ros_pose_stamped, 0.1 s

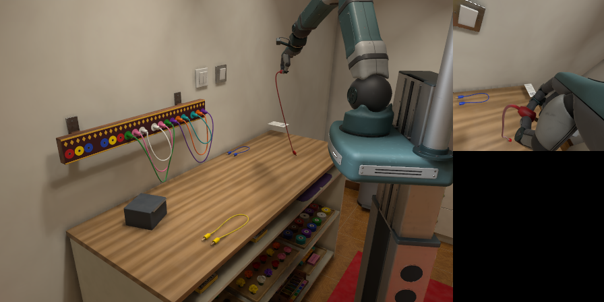R 281 -592 1267, 14 0 -99, 15 -99 2, 3, tips 18 34 106, 19 59 108, 7 44 63. Base. Camera 343 984 1506, 12 -92 -37, -99 -13 0
pose: {position: {x: 0.2809, y: -0.5921, z: 1.2674}, orientation: {x: 0.995, y: 0.074, z: 0.069, w: 0.003}}
gripper: {position: 0.0028}
thumb: {thumb_x: 0.0176, thumb_y: 0.0336, thumb_z: 0.1060}
index: {index_x: 0.0188, index_y: 0.0586, index_z: 0.1077}
middle: {middle_x: 0.0065, middle_y: 0.0444, middle_z: 0.0627}
base: {forward: 0.0000, left: 0.0000, turn_left: 0.000}

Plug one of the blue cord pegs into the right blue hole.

pose: {position: {x: 0.3286, y: -0.5404, z: 1.2714}, orientation: {x: 0.990, y: 0.121, z: 0.069, w: -0.001}}
gripper: {position: 0.0000}
thumb: {thumb_x: 0.0187, thumb_y: 0.0421, thumb_z: 0.1012}
index: {index_x: 0.0203, index_y: 0.0489, index_z: 0.1029}
middle: {middle_x: 0.0065, middle_y: 0.0444, middle_z: 0.0626}
